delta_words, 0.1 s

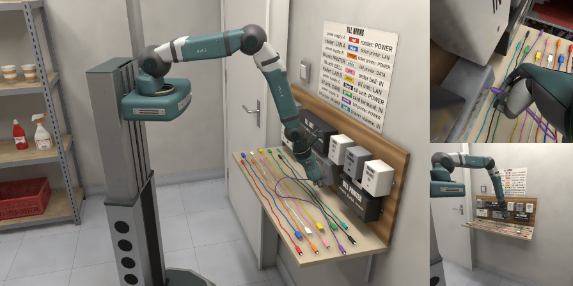R 371 709 1189, 33 76 56, 17 53 -83, 0, tips 17 36 106, 18 57 109, 6 45 63. Base. Camera 1664, -1 41 91, 100 3 0

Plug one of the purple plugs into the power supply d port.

R right 8 up 1 away 1 tipaway 0t504520487i505479484m500499501
